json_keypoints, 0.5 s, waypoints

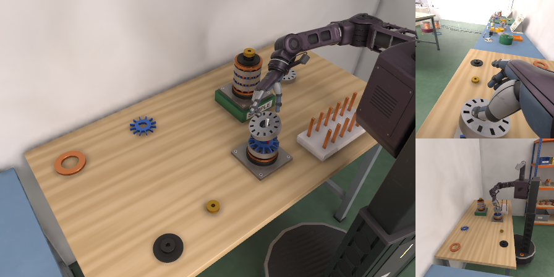R 274 223 217, -59 5 -81, -5 99 10, 63, tips 10 19 105, 22 113 89, 4 77 105, -9 80 104, -24 87 86. Base. Camera -363 691 891, 64 -26 -72, -38 -92 0
{"arm": {"points": [344.5, 217.0, 313.8, 276.2, 181.6, 212.7, 271.7, 264.5, 221.1], "thumb": [10.2, 19.2, 105.0], "index": [21.8, 113.4, 89.4], "middle": [4.3, 77.0, 104.8], "ring": [-9.4, 79.8, 103.6], "little": [-23.6, 87.5, 86.0]}, "base": [0.0, 0.0, 0.000]}

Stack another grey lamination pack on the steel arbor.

{"arm": {"points": [346.2, 241.1, 303.1, 274.2, 184.8, 210.5, 277.3, 285.0, 201.8], "thumb": [12.1, -30.7, 89.7], "index": [18.0, 110.6, 89.6], "middle": [3.8, 110.0, 90.5], "ring": [-10.4, 110.6, 87.6], "little": [-25.6, 103.2, 72.3]}}
